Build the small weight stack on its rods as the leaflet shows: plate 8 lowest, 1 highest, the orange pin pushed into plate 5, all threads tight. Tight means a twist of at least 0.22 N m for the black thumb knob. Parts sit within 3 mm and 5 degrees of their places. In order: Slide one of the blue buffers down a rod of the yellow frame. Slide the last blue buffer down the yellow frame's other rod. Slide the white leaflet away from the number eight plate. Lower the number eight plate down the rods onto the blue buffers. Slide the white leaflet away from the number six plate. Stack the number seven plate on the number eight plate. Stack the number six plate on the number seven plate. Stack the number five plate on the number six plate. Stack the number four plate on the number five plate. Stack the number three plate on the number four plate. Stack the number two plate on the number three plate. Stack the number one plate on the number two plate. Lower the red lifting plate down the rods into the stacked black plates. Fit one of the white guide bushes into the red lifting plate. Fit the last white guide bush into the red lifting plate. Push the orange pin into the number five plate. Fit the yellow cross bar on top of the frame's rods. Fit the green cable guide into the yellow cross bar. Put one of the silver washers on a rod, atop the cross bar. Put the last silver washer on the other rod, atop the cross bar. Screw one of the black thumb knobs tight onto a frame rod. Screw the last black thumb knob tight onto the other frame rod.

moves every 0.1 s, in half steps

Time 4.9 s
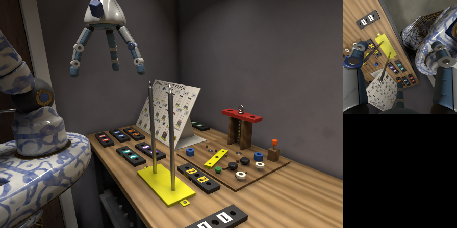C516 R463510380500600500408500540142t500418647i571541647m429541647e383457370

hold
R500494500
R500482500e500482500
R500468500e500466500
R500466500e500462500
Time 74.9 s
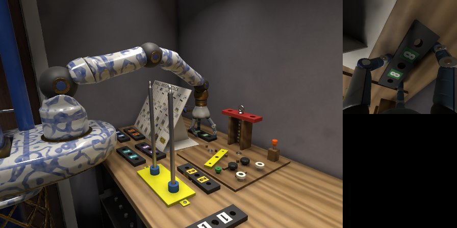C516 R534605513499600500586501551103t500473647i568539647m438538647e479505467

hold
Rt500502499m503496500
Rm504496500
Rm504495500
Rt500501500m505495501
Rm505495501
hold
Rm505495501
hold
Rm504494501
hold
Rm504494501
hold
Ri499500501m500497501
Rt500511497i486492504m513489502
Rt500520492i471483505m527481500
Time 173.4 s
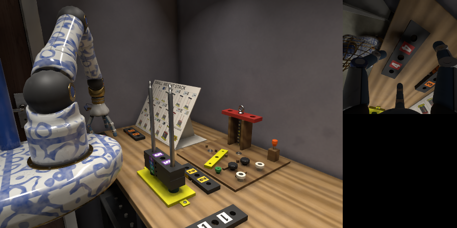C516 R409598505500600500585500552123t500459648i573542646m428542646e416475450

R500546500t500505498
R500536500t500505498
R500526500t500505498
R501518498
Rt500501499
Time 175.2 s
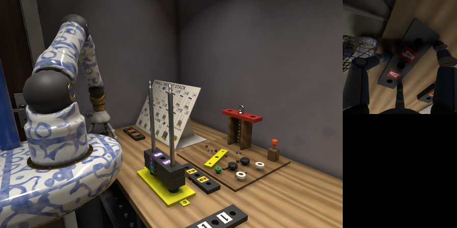C516 R409606505500600500585500552116t500468644i572542646m428542646e416480453

Rt500499501i484491506m516491506
Rt500504501i484491505m516491505
Rt500504505i484491504m516491504
Rt500514499i484491504m516491504
Rt500524488i484490503m516491503
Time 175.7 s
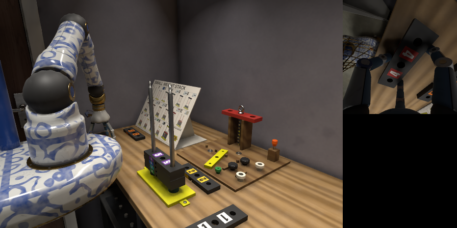C516 R409605505500600501585499552095t500472647i559536650m440536650e415480453

Ri485488502m515489502
Rt500520489m514487503
Rt500518491i486485503m515486503
hold
hold
Rt500498501i510503496m495500497
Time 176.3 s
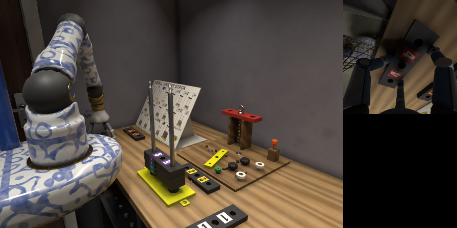C516 R409605505502600502585498552094t500474645i558537650m440537649e414480453

Rt500496502i510503497m496499498
Rm497499498
Rm500497499
Rt500498501
Rm503497499
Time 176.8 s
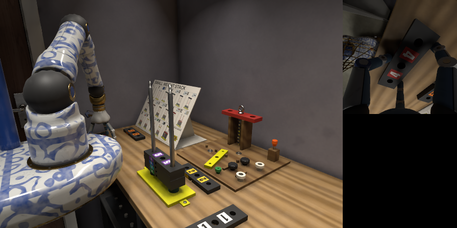C516 R409605505500600500585500552103t500472645i568539647m438537647e415480453

Rm503496500
Rm504496500
Rm505495500
Rt500498501
Rm505495500
Rm506494501
Rm506494501
Rt500498501m506494501
hold
hold
Rm505494501
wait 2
Rt500504500i492495503m510491502
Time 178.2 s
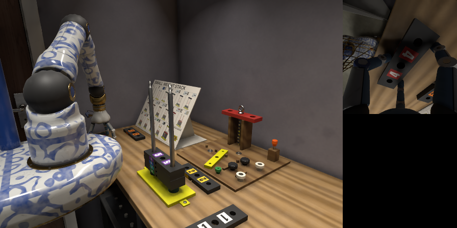C516 R409606505500600500585500553100t500471645i568539647m444535646e416480453

Rt500513496i477487505m523483500
Rt500522491i464479503m536476496
Rt500523490i466480502m534475495
Rt500527488i469479500m526475495
Rt500529487i474479499m513475496
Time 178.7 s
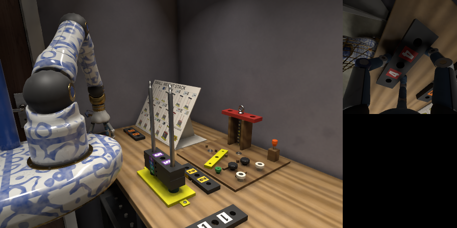C516 R409605506500600503585498553077t500471646i553535650m465532646e415480453

Rt500527488i477478499m510474496
Rt500526489i481477499m510472496
Ri483476499m509470495
hold
Ri486476499m507470495
R499512495t500527488m506469495
Ri488476499m505469495
Ri489476500m504469496
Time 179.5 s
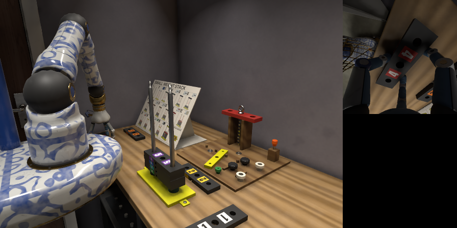C516 R409605506500600502585498552076t500470646i552533649m464531646e415480453

Ri490476500m503468496
hold
Ri491475499m502468496
hold
Ri492473499m501470496
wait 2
R497510493
R497508493
R497504493
R497500493
R499494495
R498486496
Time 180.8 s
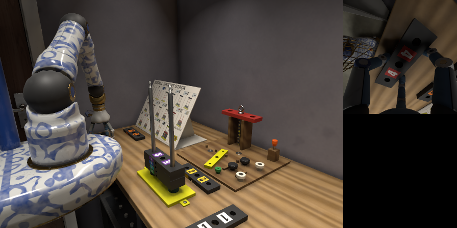C516 R409605505500600501585499552076t500468647i550532650m463528647e415479453

R498476499
R500468500
R500474500
R500480500
R500488500
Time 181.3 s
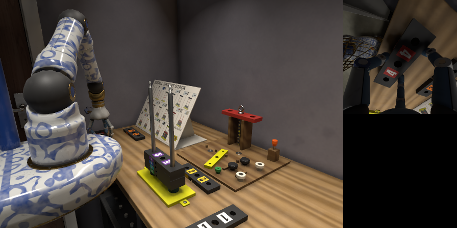C516 R409600505500600500585499552076t500466648i550530650m462526647e415477451

hold
hold
hold
R509486494
R521474485
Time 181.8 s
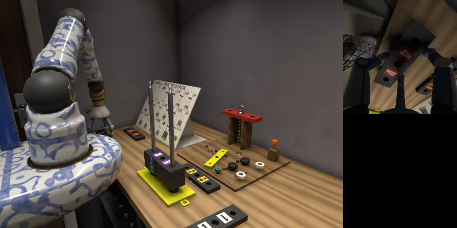C516 R410599504501600500585499552076t500466648i550530650m462526647e416476450

R543456472
R559442461
R571430452
R579424447
R583420445497500501500
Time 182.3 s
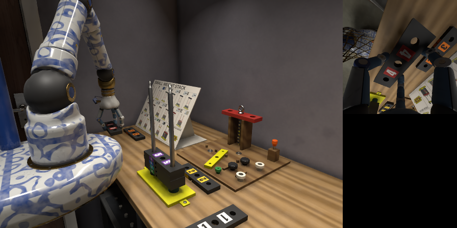C516 R428583493500600501585499553076t500466648i550530650m462525647e425462439

R584420443
R583420445
R582422447
R582422447
R583420445
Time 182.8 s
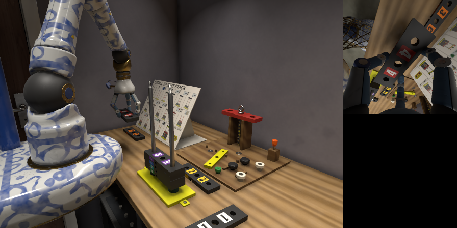C516 R450564479500600501585500553076t500466648i550530650m462525647e433449420

R584420443
R582422447
R583420445
R581420444t500533486i495476499m503476497
R577422439498498499500
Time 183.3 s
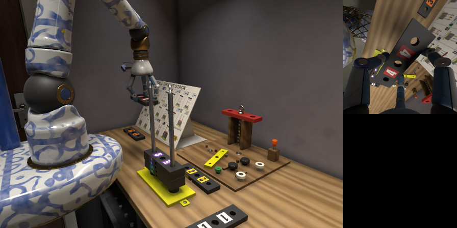C516 R471544464500600501585500553076t500466648i550530650m462525647e435443403

R574424433
R569426425
R562428418
R555430409
R547434404
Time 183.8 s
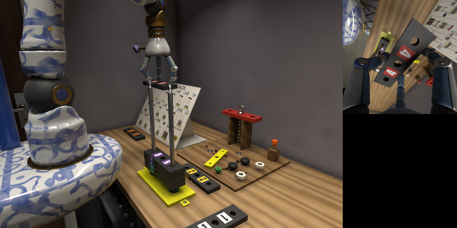C516 R488526443500600501585499553076t500466648i550530650m462525647e432440390

R537440401
R529448403
R520456416
R515464432
R510474452
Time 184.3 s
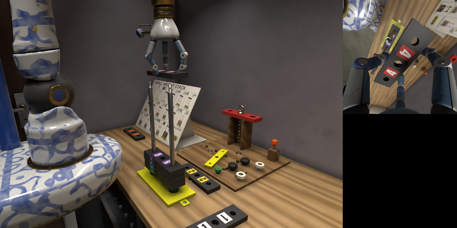C516 R494516422500600501585499553076t500466648i550530650m462525647e426440380

R506484471
R503490488
hold
hold
hold
R494494491500498500500
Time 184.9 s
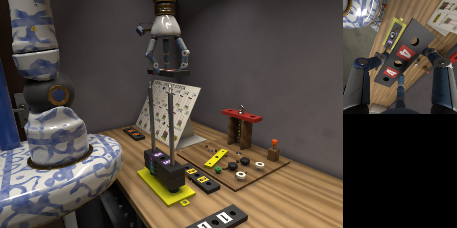C516 R495515418500600500585500553076t500466648i550530650m462525647e425440379

R486494480499496502500
R479496466498494503500
R474498458500494504500
R479506466501496503500
R487516478499498502500
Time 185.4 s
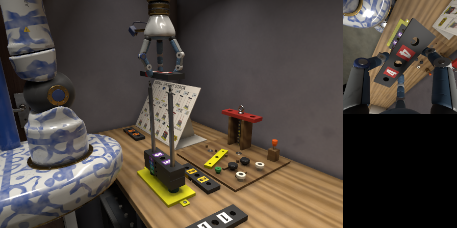C516 R490516410498600500582501557076t500466648i550530650m462525647e420440373

R496522491
R499524497
R498522499
R498518499
R500510500
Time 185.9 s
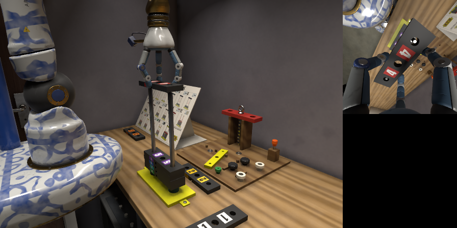C516 R490524409498600499582502557076t500466648i550530650m462525647e421440374

R502504501
R500500500
R499498497
R497496498
R496496500
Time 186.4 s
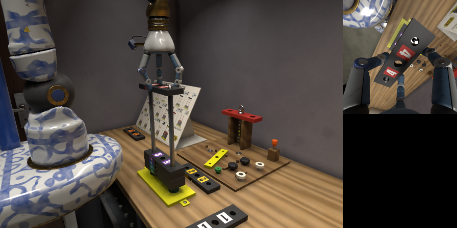C516 R490525409498600499582502557076t500466648i550530650m462525647e421440374

R498498503
hold
R500500500
R501502498
hold
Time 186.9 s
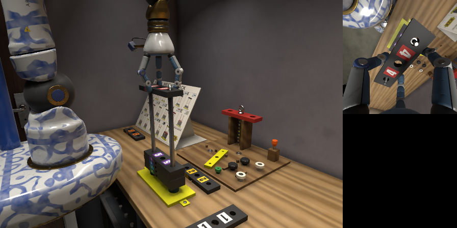C516 R490527409498600499582502557076t500466648i550530650m462525647e421440375

hold
hold
R498506499
R500522500
R500546500
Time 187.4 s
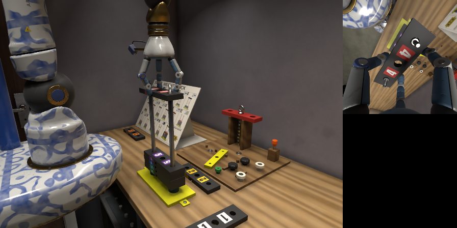C516 R490530409498600499582502557076t500466648i550530650m462525647e422440376

R500570500
R500588500
R501598498
R499600497
R499600497
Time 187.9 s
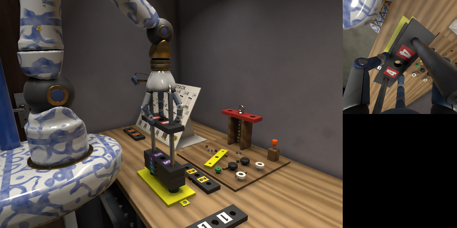C516 R490555409497600499582503557076t500466648i550530650m462526647e433440386

R500592500
R500582500
R499564497
R499546497i495477498m504475495
R498530499
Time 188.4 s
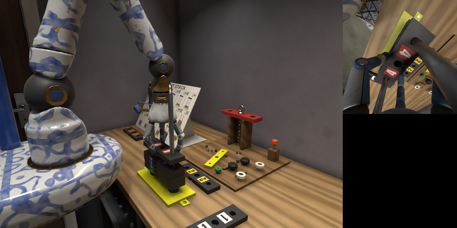C516 R490576409497600499582503557076t500466648i550530650m462525647e449445398

R500520500e516512519
R500514500
R500508500
hold
hold
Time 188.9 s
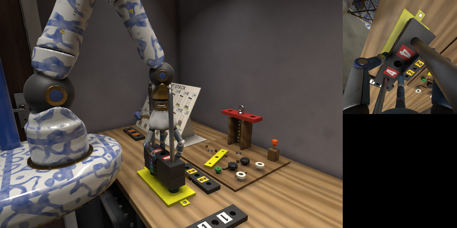C516 R490581409497600500582502557076t500466648i550530650m462525647e452447402

Rt500511496i504497500m496494500
Rt500492500i505503501m488507501
Rt500489500m485509500
Rt500488500i505502501m485509499
R500506500t500498500i505502500m489507499
Rt500505500i508504499m494503500
